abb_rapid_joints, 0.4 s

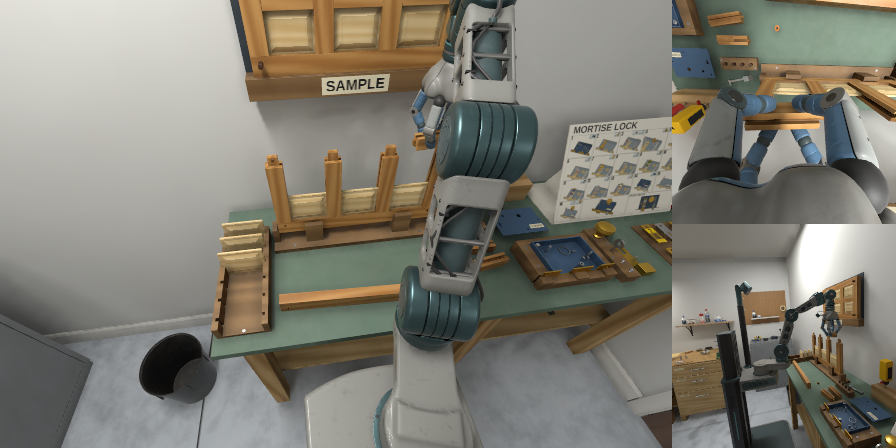R joints 17 1 13 62 -2 105 -62, 560 -158 293, -1 -1 -100, 69 72 -1, 35, tips 0 -27 156, 27 0 157, 0 27 157, -25 0 156. Torso joints 556. Base. Head -9 49. Camera 17 151 655, 65 -10 -75, -15 -99 0
MoveAbsJ [17.0,0.8,12.7,62.1,-1.9,105.4,-62.1], vmax, fine, tool0;
g_MoveTo 34.8;
Set_thumb [0.0,-27.0,155.7];
Set_index [27.5,0.0,157.1];
Set_middle [0.0,26.7,156.9];
Set_ring [-25.2,0.0,155.9];
Set_torso [555.5];
Set_base [0.0,0.0,0.0];
Set_head [-8.6,48.6];

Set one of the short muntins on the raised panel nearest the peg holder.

MoveAbsJ [14.4,-0.1,17.4,58.2,-0.3,104.6,-58.6], vmax, fine, tool0;
g_MoveTo 20.3;
Set_thumb [0.0,-17.9,152.1];
Set_index [3.4,3.0,145.1];
Set_middle [4.0,3.8,146.0];
Set_ring [-8.9,3.0,148.5];
